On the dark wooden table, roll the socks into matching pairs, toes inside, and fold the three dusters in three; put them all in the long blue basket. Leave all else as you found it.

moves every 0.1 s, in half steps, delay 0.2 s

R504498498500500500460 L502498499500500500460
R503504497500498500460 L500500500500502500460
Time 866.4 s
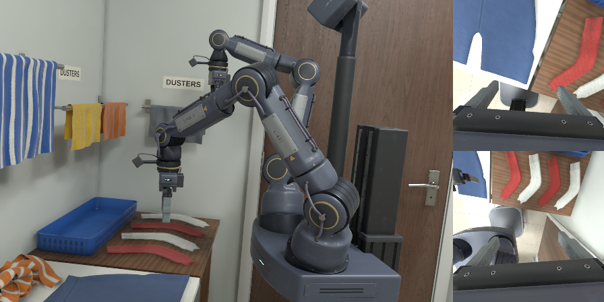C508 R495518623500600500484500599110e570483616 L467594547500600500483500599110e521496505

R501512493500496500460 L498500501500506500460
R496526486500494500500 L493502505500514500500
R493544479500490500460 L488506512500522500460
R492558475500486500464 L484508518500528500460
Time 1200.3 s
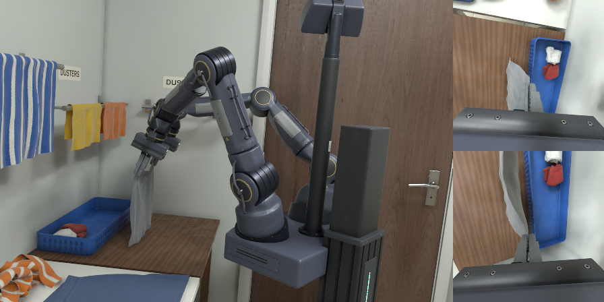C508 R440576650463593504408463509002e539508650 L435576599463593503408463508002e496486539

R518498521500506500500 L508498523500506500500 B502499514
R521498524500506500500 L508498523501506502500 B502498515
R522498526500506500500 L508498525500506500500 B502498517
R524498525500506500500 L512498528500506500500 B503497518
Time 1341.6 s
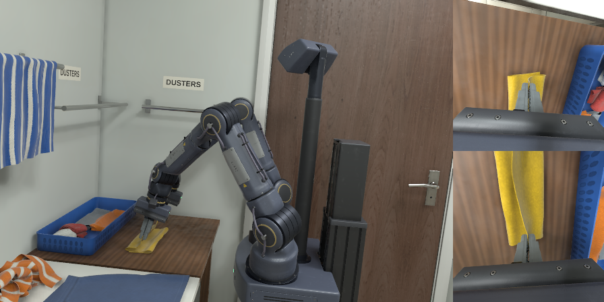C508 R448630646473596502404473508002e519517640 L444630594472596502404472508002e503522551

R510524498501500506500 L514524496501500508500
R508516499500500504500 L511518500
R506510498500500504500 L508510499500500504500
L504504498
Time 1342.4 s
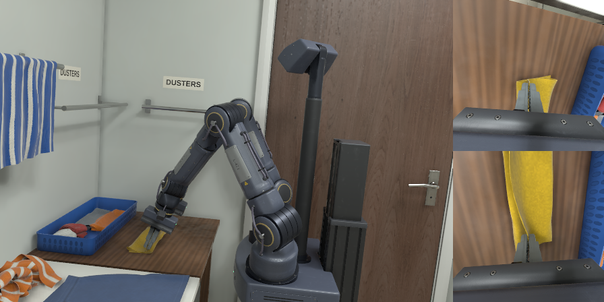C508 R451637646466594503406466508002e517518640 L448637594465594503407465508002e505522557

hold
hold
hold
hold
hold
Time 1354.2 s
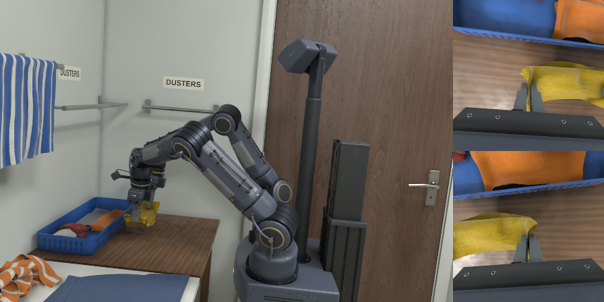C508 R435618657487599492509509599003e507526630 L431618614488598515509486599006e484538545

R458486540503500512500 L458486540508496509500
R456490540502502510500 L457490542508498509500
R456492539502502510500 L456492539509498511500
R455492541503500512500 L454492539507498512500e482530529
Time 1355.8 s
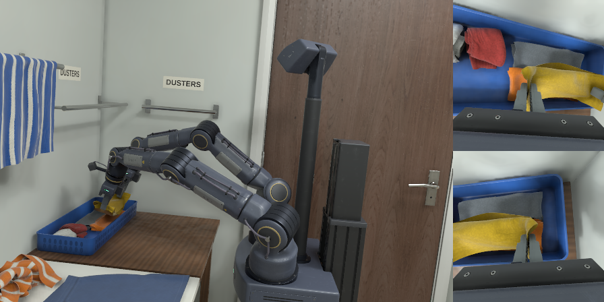C508 R400620681465594499508504600003e487545645 L396620638468590530509471595006e474562568

R492530501 L491530499
R497530499 L496530500
R499530498499500498500 L499530498
R504526498 L506528498499500498500
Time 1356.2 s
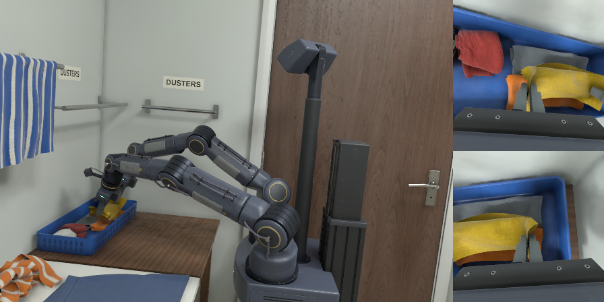C508 R397625682464593500508504600003e485548646 L393625639467589530509471595006e473567570

R506524498501500497500 L507524497498500496500
R507520497501500497500 L507520497498500496500
R507518497500500496500 L507518497
R506512499 L507514497499500498500
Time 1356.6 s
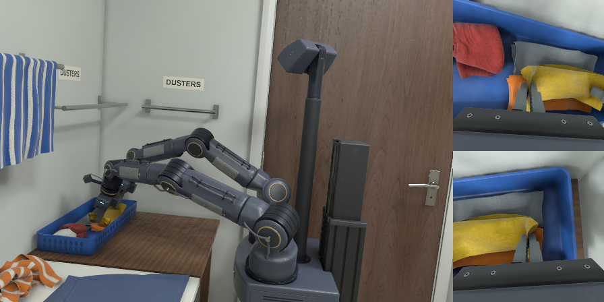C508 R398632682466594500508503600003e483551646 L394631639469590530508472596006e472570571

R506506498 L506508498
hold
hold
R502498499
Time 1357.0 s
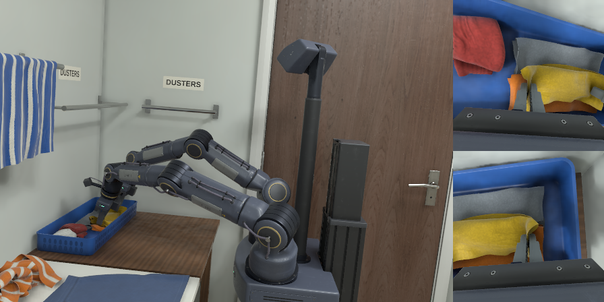C508 R398634682467594499508504600003e483552646 L394634639469591529508472596006e472571571

hold
R502498499500500500539 L503498497500500500536
R502494506 L502494490
R503492512e494510502 L502488484
R503492516e496508506 L500486480
R504494514e495508509 L501488482
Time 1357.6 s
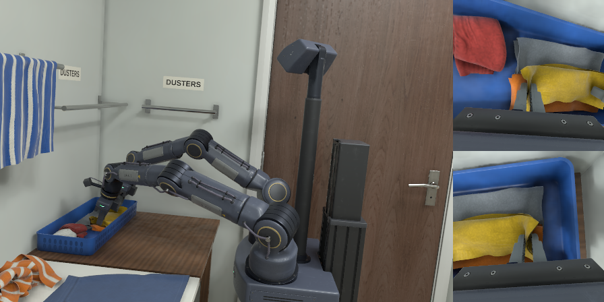C508 R398633683467594499509504600026e483552647 L394633637469591529508472596006e472569570

R503494512 L501492487
hold
hold
hold
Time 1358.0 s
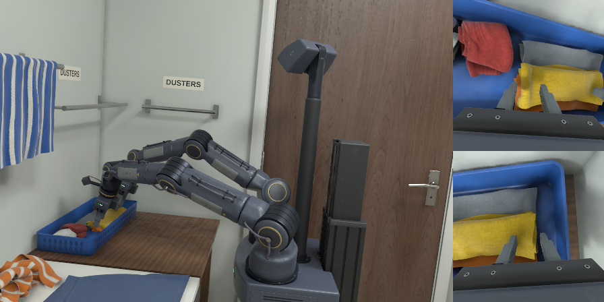C508 R399633686467594499508504600042e483553648 L394632635469591529508472596042e471568567

hold
R504496498 L504496498
R506492498 L506492498
R506484498 L507488497
R507478497501500502500 L509482496499500503500
R510474498502502504500 L511478495
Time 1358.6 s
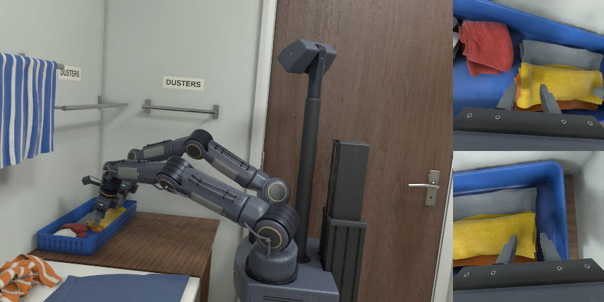C508 R399632686467594499508504600042e483552648 L394631635470591529508472596042e471567567

R514470496 L514474496499500503500
R516466497500500504500 L516468496497500503500
R519462498 L519464494497500503500
R521462498500500504500 L521460493498500505500
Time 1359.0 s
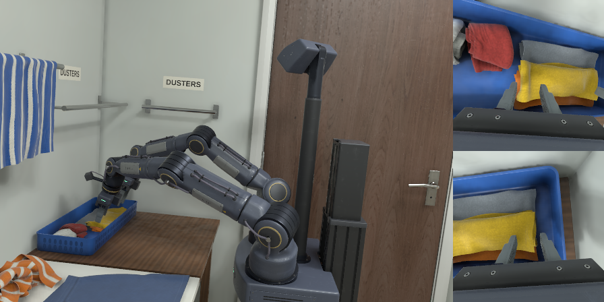C508 R401626685465594500509503600042e486547647 L397626634468590528509474596042e473561565

R518464497 L518464492497498503500e508476488
R514472498501500502500 L515474494
R510482498 L509484496498500501500
hold
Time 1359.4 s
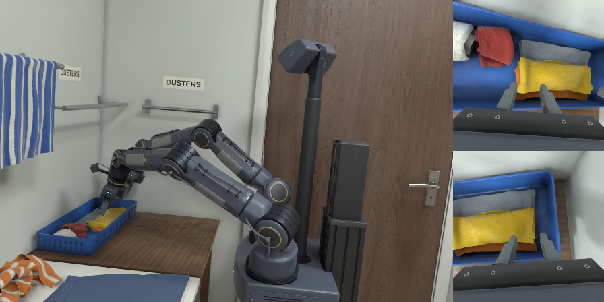C508 R404619685463593500509504600042e490542646 L400619633465590526509476597042e475556563

L504494498
hold
hold
R507494495500500500540 L506496493500500500540
R511490491500500500540 L511492485500500500540
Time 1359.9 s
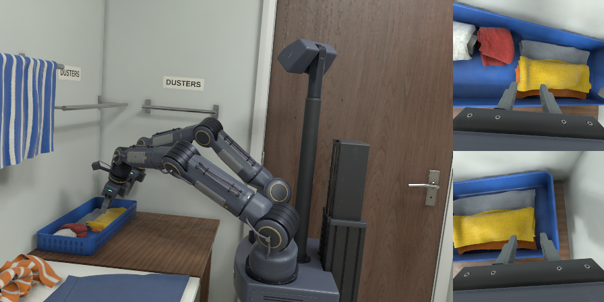C508 R405618685463593500509504600042e491540646 L401618633465590526509476597042e476554562

R522484484501500497540 L521486472497500499540
R531478476501500497540 L529478461494500496540
R538474471500500496540 L536474452493500494540
R539472470502500495540 L539474449495500493527
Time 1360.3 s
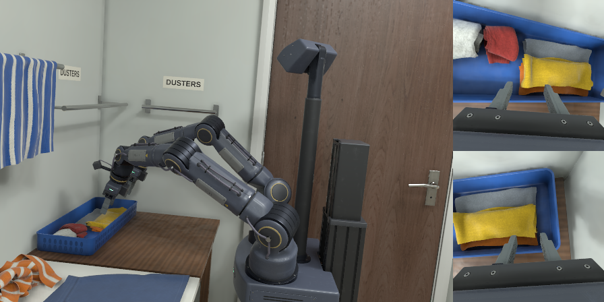C508 R409616682464593500509503600053e494536643 L404616628466591524509478597073e477549558

R541472469501500493532 L538474447495500493500
R540472467499500494500e524478470 L539474449493502494500
R541474469499500494500e525480472 L539472449494502496500
R540474467501500493500 L539472449493500494500
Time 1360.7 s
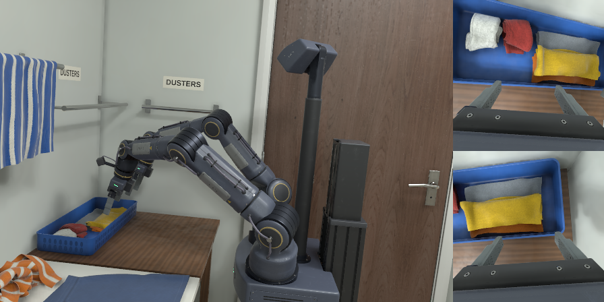C508 R416611677467595501509502600100e499532640 L410611619469593521508481598100e480543551

R540472467501500493500 L540472446493500494500
R540470467501500493500 L541472448493502494500
R539472470 L539474449493502494500
R541474469500500496500 L537474449493500494500
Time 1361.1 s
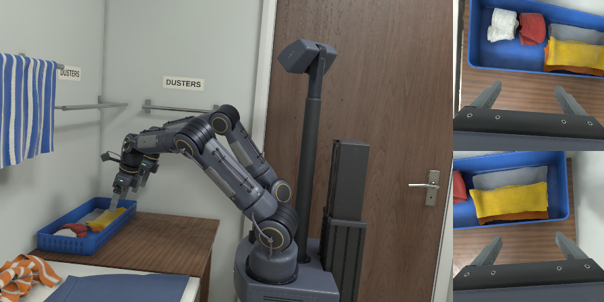C508 R424605670472596501509501600099e507525633 L419605607473595516508486599100e487534541

R541472469501500493500 L538474447493500494500
R541472469501500493500 L539474449493500494500
R538474471499500494500 L536474452493500494500
R535476474500500496500 L534476457496500495500
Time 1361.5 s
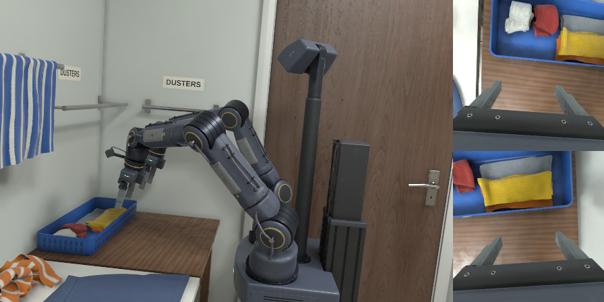C508 R432600664476597502509500600099e515521629 L426600597477597512508490599100e494529534

R527482482500500496500 L525482467497500497500
R517490488 L516490480
L509496492
R504498498 L505498496499500498500
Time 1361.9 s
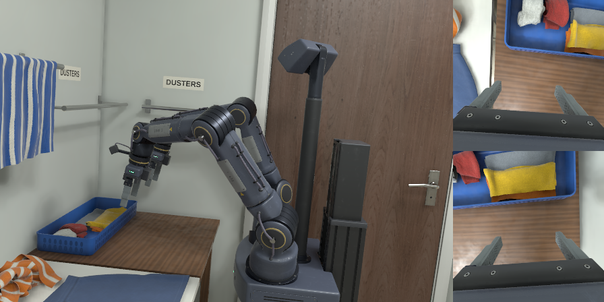C508 R438596660479598502509500600099e520519628 L431596590479597509508492599100e499525530

L502498499
R502498499
hold
hold
